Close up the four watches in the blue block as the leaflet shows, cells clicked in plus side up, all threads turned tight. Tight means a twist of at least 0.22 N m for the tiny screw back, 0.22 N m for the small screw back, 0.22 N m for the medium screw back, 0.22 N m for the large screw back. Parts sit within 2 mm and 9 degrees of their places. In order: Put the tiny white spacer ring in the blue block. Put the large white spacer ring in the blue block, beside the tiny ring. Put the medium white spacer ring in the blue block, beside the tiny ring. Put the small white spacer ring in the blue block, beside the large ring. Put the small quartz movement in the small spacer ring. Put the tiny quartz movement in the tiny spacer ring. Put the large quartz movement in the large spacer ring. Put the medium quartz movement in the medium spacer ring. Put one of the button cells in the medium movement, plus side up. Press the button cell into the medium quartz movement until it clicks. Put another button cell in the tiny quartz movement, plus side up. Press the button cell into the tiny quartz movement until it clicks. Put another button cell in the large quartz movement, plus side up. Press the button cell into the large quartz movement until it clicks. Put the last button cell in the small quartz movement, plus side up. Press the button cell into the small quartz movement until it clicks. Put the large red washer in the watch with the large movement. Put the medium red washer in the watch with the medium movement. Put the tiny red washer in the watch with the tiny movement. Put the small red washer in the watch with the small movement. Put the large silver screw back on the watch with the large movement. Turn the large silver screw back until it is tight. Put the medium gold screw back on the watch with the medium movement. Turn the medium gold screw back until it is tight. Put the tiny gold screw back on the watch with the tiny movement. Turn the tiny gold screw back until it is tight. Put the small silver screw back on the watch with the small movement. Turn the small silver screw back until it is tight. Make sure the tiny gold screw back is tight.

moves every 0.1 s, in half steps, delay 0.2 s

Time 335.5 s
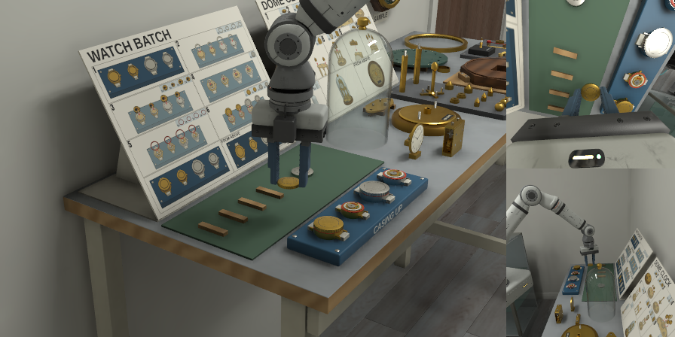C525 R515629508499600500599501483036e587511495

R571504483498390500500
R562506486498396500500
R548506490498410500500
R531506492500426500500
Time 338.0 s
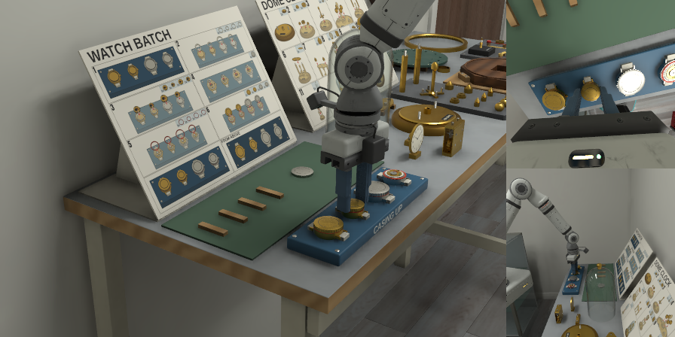C525 R538636502500600500579500561036e595504493

R500502502500616498500
R500502502502616498500
R500502502502616498500
R500502502502618500500
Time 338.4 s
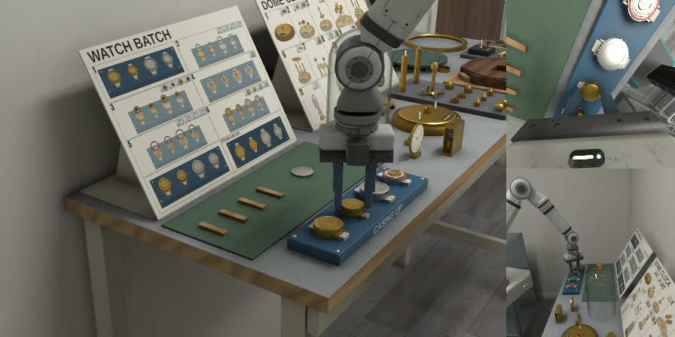C525 R538636502500600500599500484036e595504493

R500502502500618500500
R500502502500616500500
R500502502502616500500
R500502502502616498500
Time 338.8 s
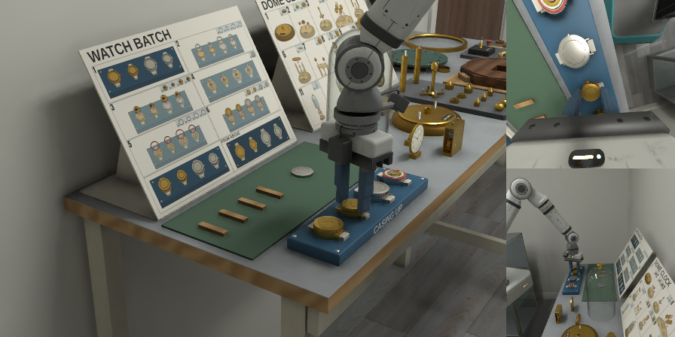C525 R538636502500600500563500422036e595504493

R500502502502616498500
R500502502502616500500
R502502502502616500500
R502502502502616500500
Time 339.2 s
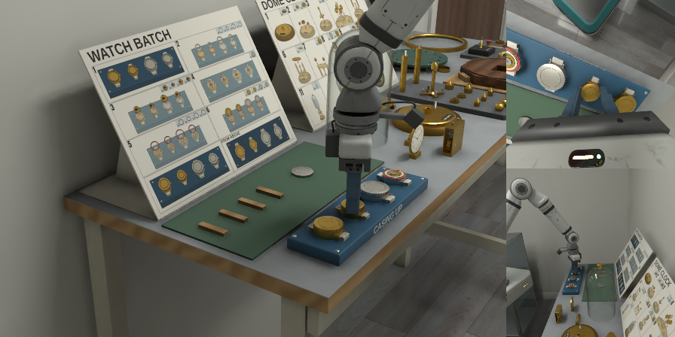C525 R538636502500600500475500403036e595504493

R502502502502616500500
R502502502502616498500
R502502500502616498500
R502502500500616498500
